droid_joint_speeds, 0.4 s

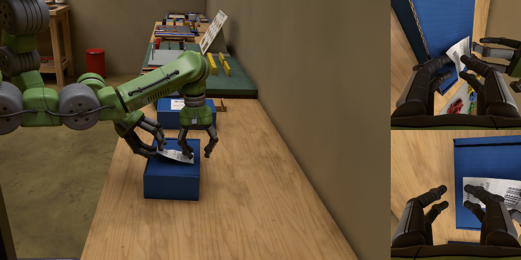R joints -19 22 50 39 128 134 -27, 613 -26 109, 11 -1 -99, -99 7 -11, 32, tips 18 -24 147, 18 24 147, -18 24 146, -18 -24 147. L joints -38 -25 39 108 133 90 -4, 492 -16 115, 75 -16 -64, 63 -14 77, 14, tips 19 15 147, 18 -15 147, -18 -15 147, -18 15 146. Torso joints 668. Base. Camera 531 -946 603, 7 91 -42, 100 -6 4

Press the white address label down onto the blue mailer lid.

[0.01, 0.02, -0.09, 0.00, 0.07, -0.06, 0.04, 0.75, 0.000, 0.000, 0.000, 0.000, 0.000, 0.000, 0.000, 0.000, 0.000, 0.000, 0.000, 0.000, 0.00, 0.00, 0.00, 0.00, 0.00, 0.00, 0.00, 0.89, 0.000, 0.000, 0.000, 0.000, 0.000, 0.000, 0.000, 0.000, 0.000, 0.000, 0.000, 0.000, 0.000, 0.000, 0.000, 0.000]
